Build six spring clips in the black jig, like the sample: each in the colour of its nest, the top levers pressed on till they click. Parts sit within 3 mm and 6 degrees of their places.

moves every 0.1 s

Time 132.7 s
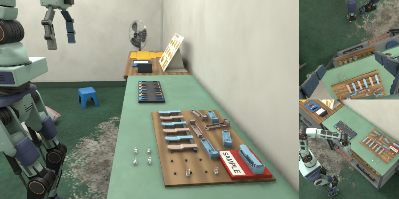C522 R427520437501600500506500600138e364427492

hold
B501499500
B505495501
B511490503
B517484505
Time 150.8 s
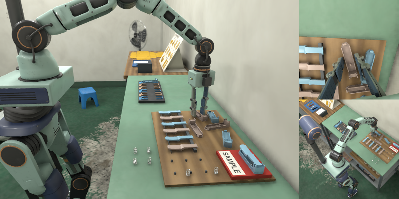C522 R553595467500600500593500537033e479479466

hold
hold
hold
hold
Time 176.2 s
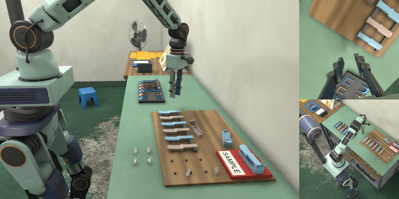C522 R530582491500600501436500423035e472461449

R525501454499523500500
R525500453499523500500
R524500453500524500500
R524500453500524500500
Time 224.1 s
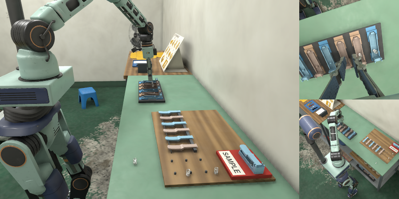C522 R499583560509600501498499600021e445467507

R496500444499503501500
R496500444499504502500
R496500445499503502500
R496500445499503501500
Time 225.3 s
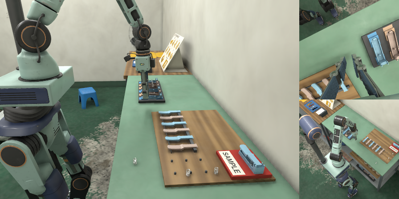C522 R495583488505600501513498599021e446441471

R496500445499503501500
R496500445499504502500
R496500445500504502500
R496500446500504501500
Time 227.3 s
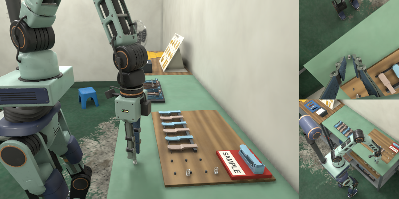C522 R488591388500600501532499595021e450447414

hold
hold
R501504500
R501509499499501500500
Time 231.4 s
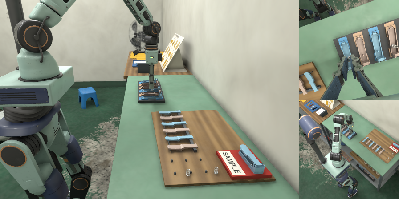C522 R502582521500600499499501600010e451450483

R505500553501497499500
R505501552501498499500
R505505544
R504510534500499500500
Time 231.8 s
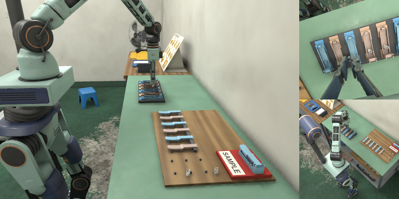C522 R504583542500600499497501600010e452459494

R502513518
R500513505
R500508499
hold
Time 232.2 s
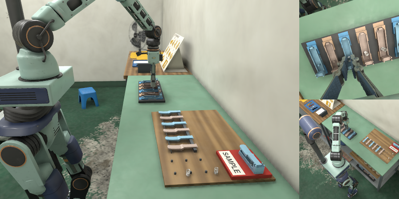C522 R504587545500600499496501600010e453464498

hold
hold
R502502500501500500500
R503505500
R502507499
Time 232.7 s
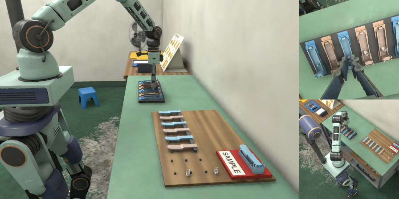C522 R505588545500600500496500600010e454465497

R500507500
R499506500
R500506500
hold
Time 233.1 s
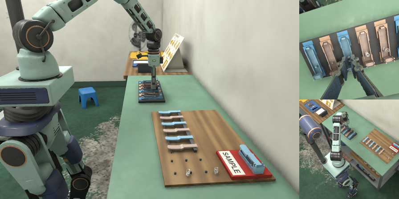C522 R505591545500600500496500600010e455467498

hold
R500500500
hold
R500500500500500500511
hold
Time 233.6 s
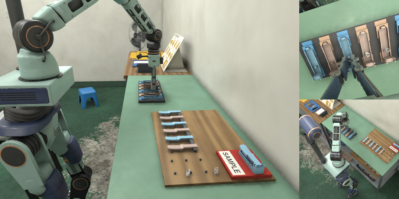C522 R505591545500600500496500600012e455467498

hold
hold
R500498500
R500490500
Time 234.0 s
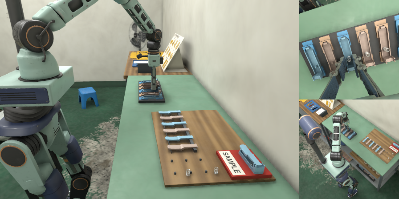C522 R505591545500600500496500600021e455466498

R501481497
R505481480
R509486461
R512493450500501500500
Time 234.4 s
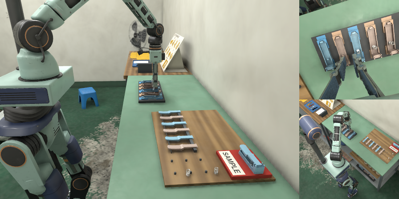C522 R507584536500600500496500600021e454460492

R513498447500502500500
R513500446500503500500
R513500447500503501500
R513499446500504501500
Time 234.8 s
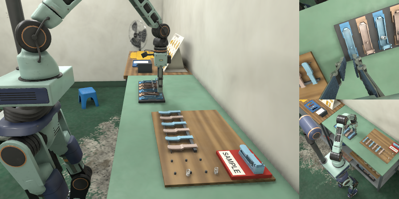C522 R513584510500600501501499600021e457454480

R513500446499504500500
R513500447499504500500
R512500447499504500500
R513500447500504500500
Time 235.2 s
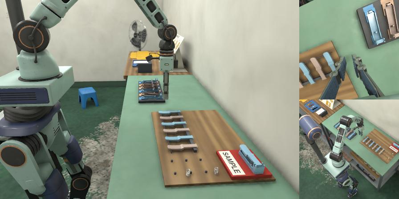C522 R519584487500600500507500600021e460452469

R513500446500504500500
R513500447500504500500
R513500448499504500500
R513500447499504500500
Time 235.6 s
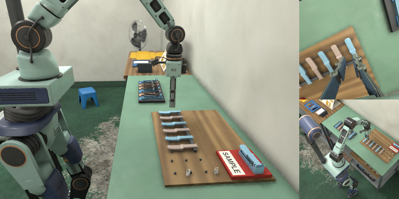C522 R525584464500600500513500599021e463452457

R513500446500504500500
R513500446500504500500
R513500447499504500500
R513501446499504500500
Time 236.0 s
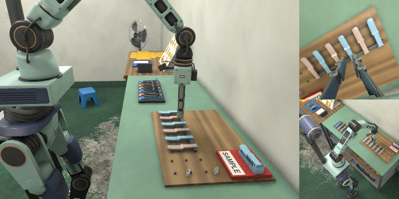C522 R531583440500600500519500598021e466454445

R513500447500504500500
R513500446500504500500
R513500447500504500500
R513501447500504500500
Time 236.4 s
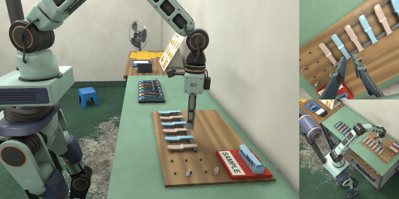C522 R537583417500600501525499597021e469459434

R514500446499504499500
R513500446499504499500
R513500447500503500500
R513501446500503500500
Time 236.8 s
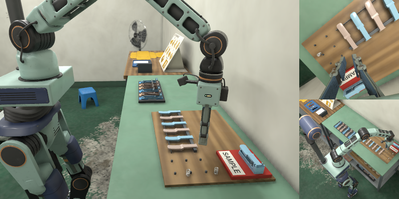C522 R542583396500600501529499596021e472468422

R513502448
R511505455499502499500
R508508464
R505512479
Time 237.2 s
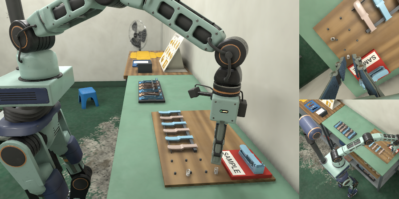C522 R547586375500600501532499595021e475480411

R502513493
R501509500
hold
hold
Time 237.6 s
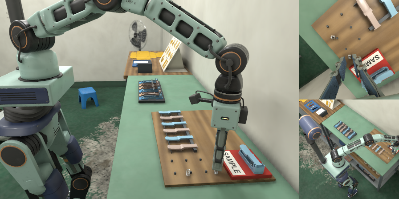C522 R547589374500600500532500595021e476483410

hold
R500503501
R500506501
R500510501
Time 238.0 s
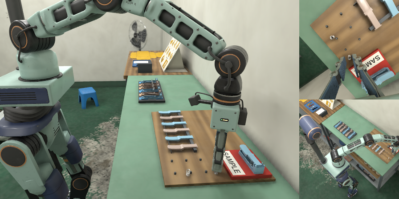C522 R547591375500600500532500595021e476484410

R500511501
R500508500
hold
hold
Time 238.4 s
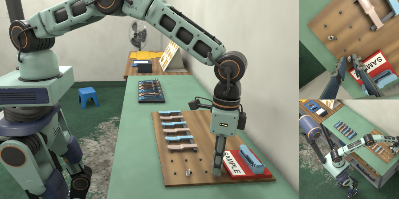C522 R547593375500600500532500595021e477486410

R500500500500500500487
hold
hold
hold
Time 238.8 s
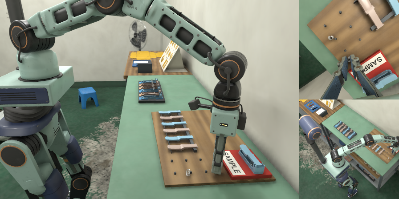C522 R547594375500600500532500595010e477486410

hold
hold
R500490501
R499479504
R495473518
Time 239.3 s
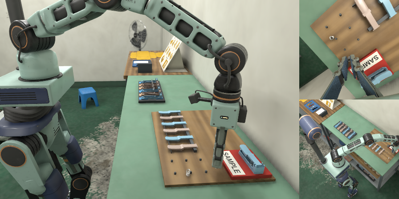C522 R547589375501600500532500595010e476482411

R490475535
R488483547500498500500
R486492552500497500500
R486498553500497501500
